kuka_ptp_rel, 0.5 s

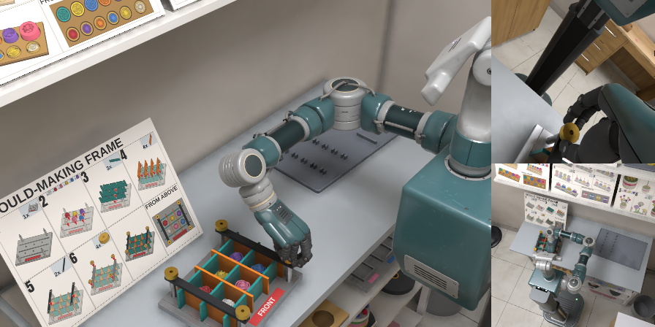R joints 86 2 -90 92 122 -95 -97, 321 132 94, 1 -1 -100, -99 -15 -1, 18, tips 15 31 123, 24 64 125, 6 65 124, -10 40 63, -21 39 56. Torso joints 667. Base. Camera -220 868 1034, 53 -59 -61, -75 -66 -1

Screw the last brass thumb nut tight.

PTP_REL {A1 1.96, A2 14.46, A3 -2.14, A4 15.53, A5 -6.68, A6 29.85, A7 41.66}
GRIP(3.8)
SET_thumb({thumb_x -0.1, thumb_y 1.8, thumb_z -1.5})
SET_index({index_x -0.6, index_y -0.8, index_z -0.1})
SET_middle({middle_x 0.3, middle_y -0.8, middle_z -0.6})
SET_ring({ring_x 0.1, ring_y -0.1, ring_z -2.8})
SET_little({little_x -0.7, little_y 0.5, little_z -3.0})
SET_torso({t1 -1.1})
